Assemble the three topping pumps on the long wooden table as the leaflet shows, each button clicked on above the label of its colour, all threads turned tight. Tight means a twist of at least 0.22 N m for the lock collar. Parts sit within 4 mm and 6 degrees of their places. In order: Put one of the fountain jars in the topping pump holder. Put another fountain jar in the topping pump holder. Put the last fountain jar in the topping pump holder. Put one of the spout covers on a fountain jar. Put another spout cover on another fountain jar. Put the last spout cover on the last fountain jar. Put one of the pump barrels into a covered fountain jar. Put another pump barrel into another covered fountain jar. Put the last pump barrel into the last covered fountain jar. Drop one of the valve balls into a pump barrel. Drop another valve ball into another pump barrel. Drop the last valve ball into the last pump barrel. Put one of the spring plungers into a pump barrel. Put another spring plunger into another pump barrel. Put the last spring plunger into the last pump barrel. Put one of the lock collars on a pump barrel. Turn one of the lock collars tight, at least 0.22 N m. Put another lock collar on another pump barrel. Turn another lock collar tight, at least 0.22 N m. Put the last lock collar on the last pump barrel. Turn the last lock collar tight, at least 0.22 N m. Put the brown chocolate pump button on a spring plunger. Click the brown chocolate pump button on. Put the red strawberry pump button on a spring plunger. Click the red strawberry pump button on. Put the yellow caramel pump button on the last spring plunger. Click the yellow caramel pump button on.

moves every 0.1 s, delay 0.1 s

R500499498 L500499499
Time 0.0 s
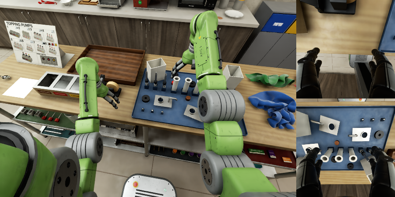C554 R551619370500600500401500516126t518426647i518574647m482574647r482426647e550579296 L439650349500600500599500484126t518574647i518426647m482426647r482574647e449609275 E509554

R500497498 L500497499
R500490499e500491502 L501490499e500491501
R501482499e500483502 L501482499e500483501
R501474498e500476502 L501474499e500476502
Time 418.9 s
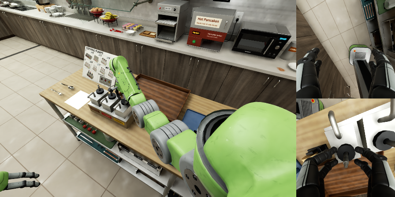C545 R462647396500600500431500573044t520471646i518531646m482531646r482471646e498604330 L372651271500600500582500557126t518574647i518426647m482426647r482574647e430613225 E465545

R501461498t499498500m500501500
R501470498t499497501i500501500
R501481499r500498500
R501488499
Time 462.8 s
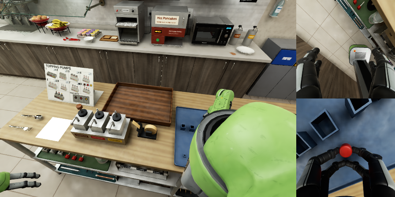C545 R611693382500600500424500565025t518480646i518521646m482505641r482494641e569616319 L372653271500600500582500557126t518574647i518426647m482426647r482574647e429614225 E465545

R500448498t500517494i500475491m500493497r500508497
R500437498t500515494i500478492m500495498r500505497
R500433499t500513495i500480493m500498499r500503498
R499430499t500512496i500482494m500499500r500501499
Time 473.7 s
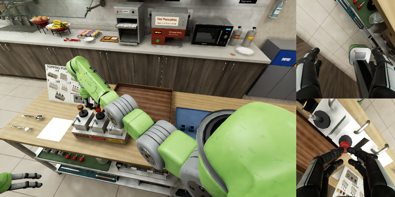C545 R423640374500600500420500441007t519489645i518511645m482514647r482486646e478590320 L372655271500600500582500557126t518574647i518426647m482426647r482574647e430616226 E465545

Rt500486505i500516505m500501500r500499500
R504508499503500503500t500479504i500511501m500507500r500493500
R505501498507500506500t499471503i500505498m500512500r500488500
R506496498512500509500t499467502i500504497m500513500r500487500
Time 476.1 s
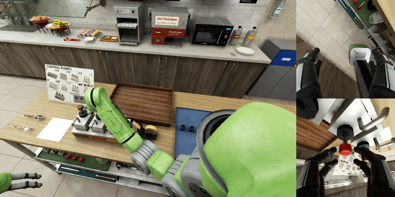C545 R425642372463579550419500441043t519470647i518529647m482529647r482471647e499630295 L372654271500600500582500557126t518574647i518426647m482426647r482574647e430616226 E465545

hold
Rt500505500i500496500m500496500r500504500
Rt500511500i500490500m500490500r500509500
Rt500504499i500495499m500495499r500504499
Rt500502500i500499500m500499500r500501500
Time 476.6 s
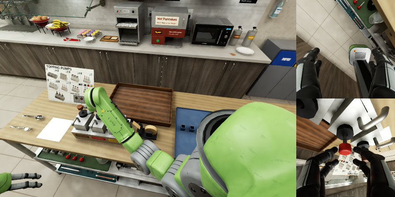C545 R425642372463579550419500441030t519477647i518524647m482523647r482476647e499630295 L372654271500600500582500557126t518574647i518426647m482426647r482574647e430616226 E465545

Rt500502499i500499500m500496500r500503500
Rt500501500i500500501
Rr500504500
Rt500503499i500495499m500497499
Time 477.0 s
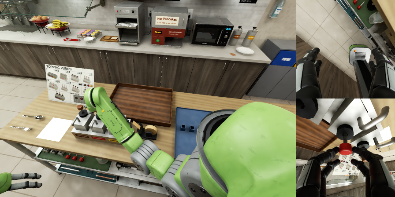C545 R425642372463579550419500441030t519477647i518524647m482520647r482479646e499630295 L372654271500600500582500557126t518574647i518426647m482426647r482574647e430616226 E465545

Rt500509497i500487496m500491496r500509497
Rt500514495i500481493m500484493r500516494
Rt500514495i500480492m500484493r500516493
Rt500515495i500479492m500488496r500512495
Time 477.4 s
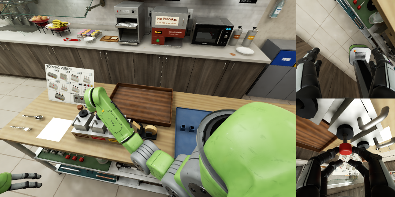C545 R425642372463579550419500441026t519480646i518522647m482508642r482491643e499630295 L372654271500600500582500557126t518574647i518426647m482426647r482574647e430616225 E465545

R502498499m500494498r500506498
R502494499
R501491500t499514495m500496498r500505498
R501489500t499513496i500481494m500497499r500504499
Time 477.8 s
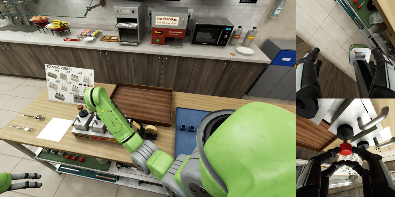C545 R425641372463579550419500441025t519480646i518521646m482505641r482493642e499629296 L372654271500600500582500557126t518574647i518426647m482426647r482574647e430616225 E465545

R501490499t500512496i500482494m500498499r500503499
R502491499i500483494r500502499
R501494499t500510497i500484495m500499500r500501500
Ri500485495m500500501r500500499
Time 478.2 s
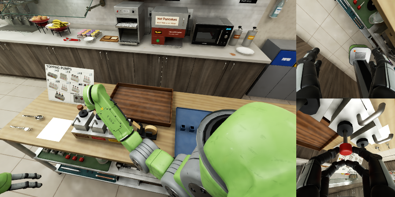C545 R425638372463579550419500441026t519480646i518522647m482506642r482493642e498628296 L372654271500600500582500557126t518574647i518426647m482426647r482574647e430616225 E465545

Rt500509497r500499500
Ri500487496m500501500
Rt500508497m500502500r500498501
Ri500488496
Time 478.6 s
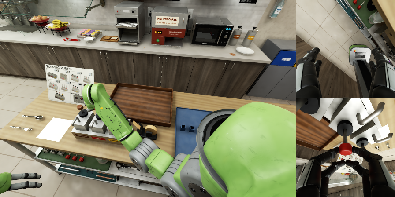C545 R425637372463579550419500441026t519480647i518522647m482507643r482491643e498628296 L372654271500600500582500557126t518574647i518426647m482426647r482574647e430616225 E465545

Ri500487496m500501500r500499500
Rt500510497i500486496m500498500r500502500
Rt500511497i500484495m500496499r500504499
R502501499t500512496i500483494
R502507499t500510496i500485495m500499499r500501499
R502511500t500508497i500487496m500502500r500499500
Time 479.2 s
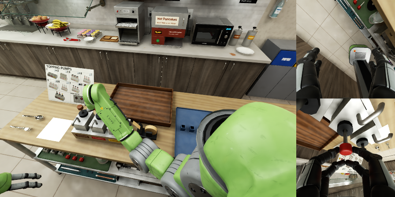C545 R425639372463579550419500441026t519480646i518522647m482506642r482492643e498628296 L372654271500600500582500557126t518574647i518426647m482426647r482574647e430616226 E465545

R501511500t500507498i500488497m500503501r500497501
R501506500
R501503499t500509497i500486495m500499500r500500501
Ri500487496m500499500r500501500
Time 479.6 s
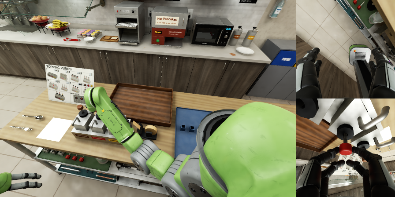C545 R425642372463579550419500441026t519479647i518522647m482508643r482490643e499630295 L372654271500600500582500557126t518574647i518426647m482426647r482574647e430616225 E465545

Rr500501500
Rt500508497i500488496m500501500r500499499
Rt500505498i500492498m500501500r500499500
Rt500501500i500498500m500501500r500500501
Rt500499500i500501500r500500501
Rt500499500i500501500m500501500r500499500
Rt500498500i500502500m500502500r500498500
Rt500498500i500502500m500503500r500497500
Rt500494499i500506499m500511501r500489501
Rt500495500i500504500m500514503r500487502
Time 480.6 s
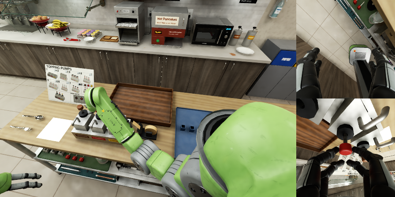C545 R425642372463579550419500441033t519476647i518525647m482511643r482488644e499630296 L372654271500600500582500557126t518574647i518426647m482426647r482574647e430616226 E465545

Rt500497500i500502499m500513503r500488502
Rm500509502r500492502
R501496499498500498500m500505501
R501485500493500494500
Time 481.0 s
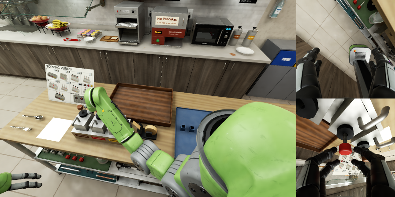C545 R425642372463579549419500441040t519472647i518527646m482525646r482475646e498629296 L372654271500600500582500557126t518574647i518426647m482426647r482574647e430616226 E465545

R500475501485500489500r500498500
R499475503477500483500m500501500
R498481503471500479500r500499500
R498486502473500480500
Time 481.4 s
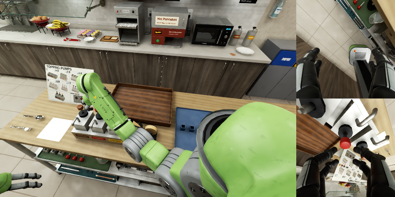C545 R425635372479593529419500441040t519472647i518527646m482527646r482473647e486608310 L372654271500600500582500557126t518574647i518426647m482426647r482574647e430616226 E465545

R500488501478500484500
R502493499486500490500
R503494498492500495500
R503497497497500498500
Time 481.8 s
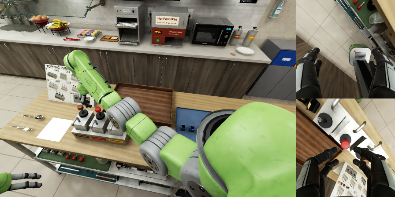C545 R425631371499600502419500441040t519472647i518527646m482527646r482473647e480588318 L373655270500600500582500557126t518574647i518426647m482426647r482574647e431616225 E465545

hold
R502500499500500500500
hold
hold
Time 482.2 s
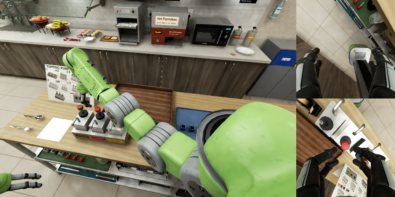C545 R425631372500600500419500441040t519472647i518527646m482527646r482473647e479587319 L372654271500600500582500557126t518574647i518426647m482426647r482574647e430616225 E465545

hold
hold
hold
hold
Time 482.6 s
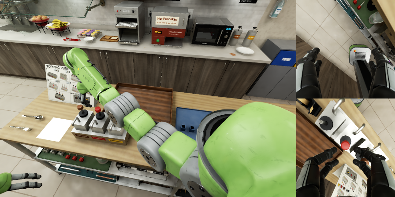C545 R425631372500600500419500441040t519472647i518527646m482527646r482473647e479587319 L372654271500600500582500557126t518574647i518426647m482426647r482574647e431616225 E465545

hold
R502499498
hold
hold
hold
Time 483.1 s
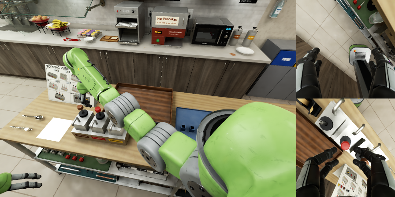C545 R425631371500600500419500441040t519472647i518527646m482527646r482473647e479587318 L372654271500600500582500557126t518574647i518426647m482426647r482574647e431616225 E465545

R503499499 B498498500
B493493500
R503499499 B486486500
B479479500
B472472500
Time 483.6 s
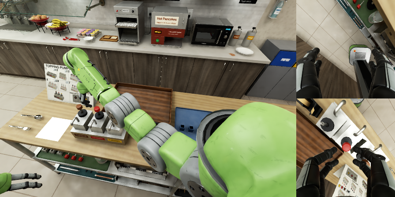C545 R426631371501600500419500441040t519472647i518527646m482527646r482473647e484587318 L374655270500600500582500557126t518574647i518426647m482426647r482574647e435616224 E465545

B466465500
B460460500
B456455500
B453452500
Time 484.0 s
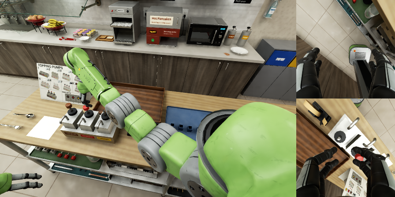C545 R426631371500600500419500441040t519472647i518527646m482527646r482473647e483587318 L373654270500600500582500557126t518574647i518426647m482426647r482574647e435616224 E465545

B451450500
B450450500
B449448500
B450449501
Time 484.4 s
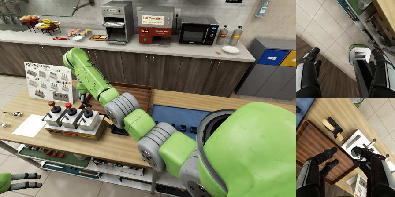C545 R425631371500600500419500441040t519472647i518527646m482527646r482473647e483587318 L372655270500600500582500557126t518574647i518426647m482426647r482574647e435616224 E465545

B452452501
B456456500
B460459500
B465464500
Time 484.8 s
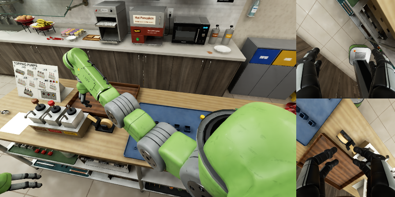C545 R425630372500600500419500441040t519472647i518527646m482527646r482473647e480587319 L372654271499600500582500557126t518574647i518426647m482426647r482574647e432616225 E465545

B471471500
B478478500
B485485500
B492492500
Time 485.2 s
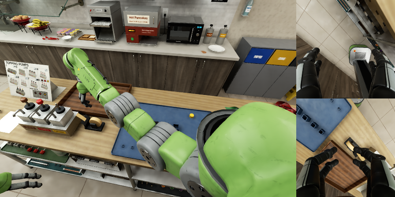C545 R424631372500600500419500441040t519472647i518527646m482527646r482473647e478587319 L371654271499600500582501557126t518574647i518426647m482426647r482574647e429616226 E465545

hold
hold
hold
hold
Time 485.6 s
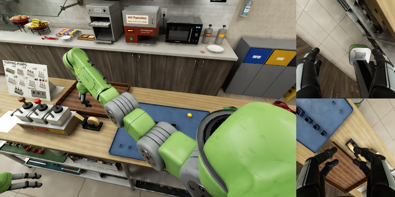C545 R425631372500600500419500441040t519472647i518527646m482527646r482473647e479587319 L372655271500600500582500557126t518574647i518426647m482426647r482574647e430616225 E465545

hold
hold
hold
hold
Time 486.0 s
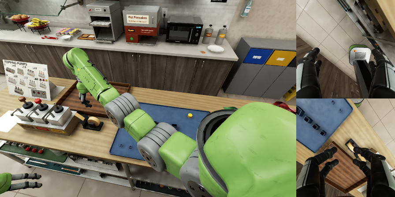C545 R425631371500600500419500441040t519472647i518527646m482527646r482473647e479587319 L372654271500600500582500557126t518574647i518426647m482426647r482574647e430616225 E465545

hold
hold
R515501501500505500500t500498500i500503500m500504500r500497500
R532502504500510500500
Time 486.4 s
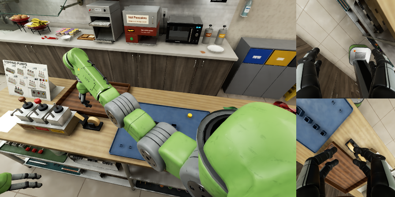C545 R426631371500600500419500441040t519472647i518528646m482527646r482473647e480588318 L372655271500600500582500557126t518574647i518426647m482426647r482574647e431616225 E465545

R549504507500515500500m500503500
R558505509500519500500
R564507510499521500500
R565507510499522499500
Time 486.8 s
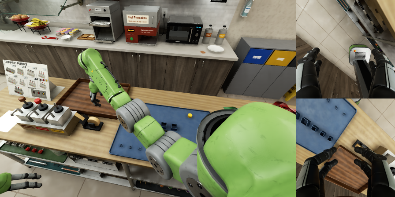C545 R444633375499600501408500461044t519470647i518530646m482530646r482470647e493596317 L372654271500600500582500557126t518574647i518426647m482426647r482574647e430616225 E465545

R566508510499524499500
R565508510499525499500
R565508510499525499500
R565508510500526499500
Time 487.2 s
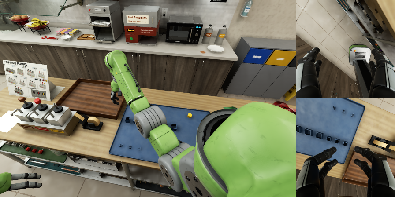C545 R471636379499600500400499493044t519470647i518530646m482530646r482470647e507602315 L372654271500600500582500557126t518574647i518426647m482426647r482574647e430616225 E465545

R565508510500527499500
R565509510499528499500
R565509510499528499500
R564509510500528499500
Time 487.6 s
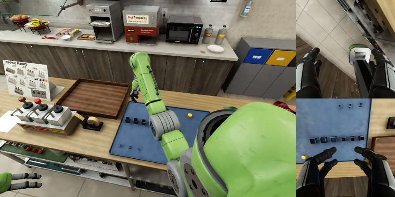C545 R497640383499600500405499531044t519470647i518530646m482530646r482470647e520605315 L372654271500600500582500557126t518574647i518426647m482426647r482574647e430616225 E465545

R564508510500528499500
R564509510500528499500
R563508510500528500500
R563509509500528500500
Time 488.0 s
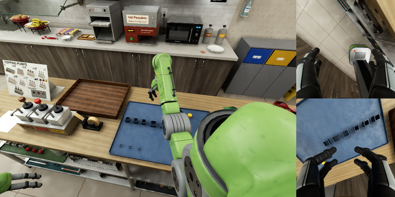C545 R523644388500600500424500565044t519470647i518530646m482530646r482470647e531609317 L372654271500600500582500557126t518574647i518426647m482426647r482574647e430616225 E465545

R564508509500527499500
R563508509501527499500
R563507510501526499500
R564507509501525499500
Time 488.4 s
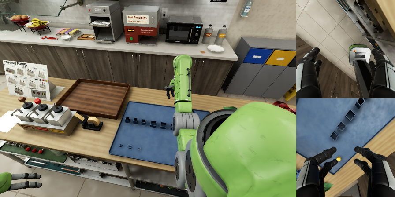C545 R548648392499600500455500589044t519470647i518530646m482530646r482470647e542612322 L372654271500600500582500557126t518574647i518426647m482426647r482574647e430616225 E465545

R563508509500524499500
R561512509501523499500
R554523508501521499500
R544537506501517499500
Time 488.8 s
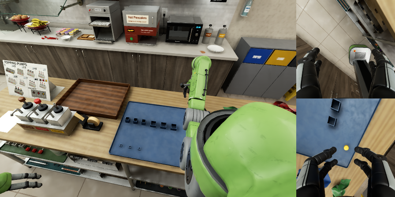C545 R574652397499600499488501599044t519470647i518530646m482531646r482470647e554614327 L372654271500600500582500557126t518574647i518426647m482426647r482574647e430616225 E465545

R526547503501510499500
R510550501502504499500
R501543499
R498531499
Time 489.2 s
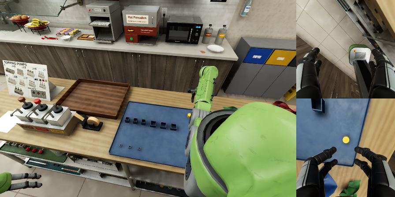C545 R584672398500600499501501600045t519470647i518530646m482531646r482470647e557618326 L372654271500600500582500557126t518574647i518426647m482426647r482574647e429616225 E465545

R498518499
R498511499501500500500
R499505499
hold
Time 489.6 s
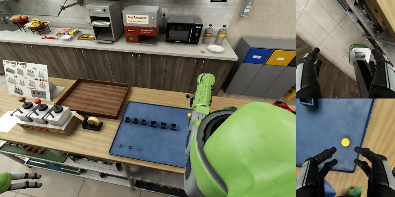C545 R584679398500600500501500600044t519470647i518530646m482531646r482470647e557619326 L372654271500600500582500557126t518574647i518426647m482426647r482574647e430616225 E465545

hold
hold
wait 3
R498498498
R497498498
